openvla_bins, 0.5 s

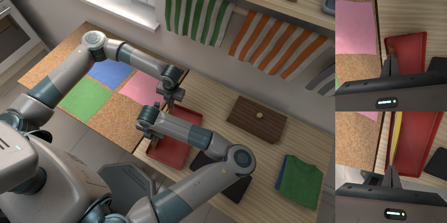R -65 131 912, 1 43 90, 91 36 -18, 2. L 14 -33 989, 0 43 90, 91 37 -18, 2. Base. Camera 1779, -1 -43 -90

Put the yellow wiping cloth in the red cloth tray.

149 142 136 128 128 128 0 149 143 136 128 128 128 0 128 128 128
